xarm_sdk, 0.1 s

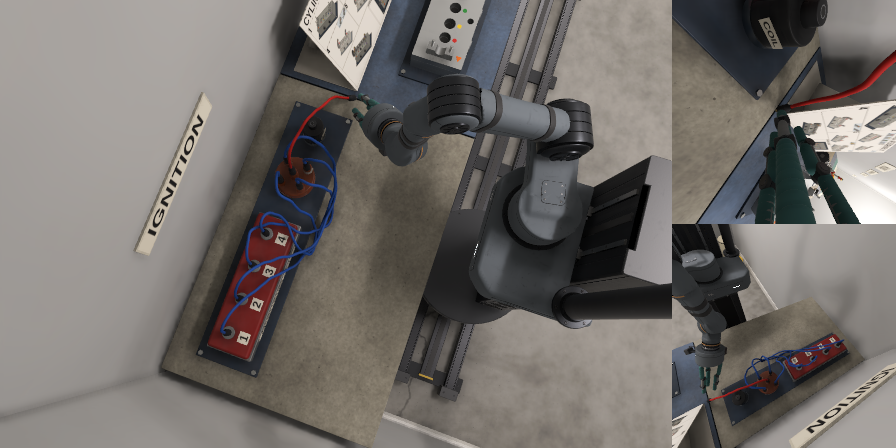R 519 -201 931, 48 -50 -73, 87 17 46, 31. Base. Camera 385 347 2286, 7 -16 -98, -95 -32 -2
arm.set_servo_cartesian([519.2, -201.3, 931.0, 147.8, 30.7, 82.9])
arm.set_gripper_position(206)
base.move(0.0, 0.0, 0.0)

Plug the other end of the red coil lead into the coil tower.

arm.set_servo_cartesian([531.2, -207.5, 921.4, 147.3, 30.5, 82.9])
base.move(0.0, -0.2, 0.0)
